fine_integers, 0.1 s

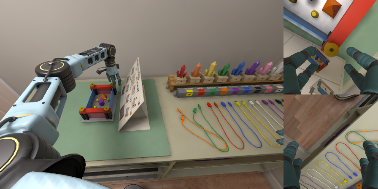R 432 -339 274, 0 0 -100, 24 97 0, 112, tips 19 -66 131, 19 66 131, -19 66 131, -19 -66 131. L 573 468 122, 0 0 -100, 48 88 0, 55, tips 18 36 131, 19 -35 131, -19 -35 131, -19 35 131. Base. Head 27 45. Camera 127 37 601, 63 32 -71, 45 -89 0
43171,-33932,27380,-3816,-31150,-18,11170,1860,-6587,13115,1857,6572,13120,-1857,6572,13120,-1857,-6572,13120,57285,46835,12226,7702,30448,43,5497,1817,3604,13088,1857,-3513,13102,-1857,-3477,13072,-1857,3497,13095,0,0,0,4656,7858

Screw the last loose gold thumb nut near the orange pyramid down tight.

43137,-33927,27397,-3817,-31159,-9,11170,1860,-6583,13116,1857,6567,13123,-1857,6567,13123,-1857,-6567,13123,55476,46950,16161,5938,30853,36,5528,1813,3589,13089,1857,-3552,13104,-1857,-3517,13074,-1857,3537,13098,9,-11,1,4662,7858
